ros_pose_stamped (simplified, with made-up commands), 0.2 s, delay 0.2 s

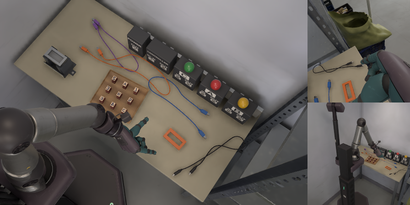R 376 -236 241, 67 -33 -67, -63 -73 -27, 72, tips 15 -12 123, 16 105 124, 6 44 74, -10 40 66, -21 39 60. Camera 183 -386 1461, 24 16 -96, 58 -81 0
pose: {position: {x: 0.3758, y: -0.2364, z: 0.2409}, orientation: {x: 0.837, y: -0.368, z: 0.406, w: 0.017}}
gripper: {position: 0.0719}
thumb: {thumb_x: 0.0151, thumb_y: -0.0123, thumb_z: 0.1230}
index: {index_x: 0.0155, index_y: 0.1055, index_z: 0.1238}
middle: {middle_x: 0.0059, middle_y: 0.0437, middle_z: 0.0743}
ring: {ring_x: -0.0099, ring_y: 0.0400, ring_z: 0.0663}
little: {little_x: -0.0211, little_y: 0.0390, little_z: 0.0600}

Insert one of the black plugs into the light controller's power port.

pose: {position: {x: 0.3743, y: -0.2419, z: 0.2325}, orientation: {x: 0.841, y: -0.361, z: 0.402, w: 0.020}}
gripper: {position: 0.0622}
thumb: {thumb_x: 0.0151, thumb_y: -0.0033, thumb_z: 0.1245}
index: {index_x: 0.0155, index_y: 0.0970, index_z: 0.1253}
middle: {middle_x: 0.0059, middle_y: 0.0437, middle_z: 0.0742}
ring: {ring_x: -0.0100, ring_y: 0.0403, ring_z: 0.0662}
little: {little_x: -0.0214, little_y: 0.0392, little_z: 0.0602}
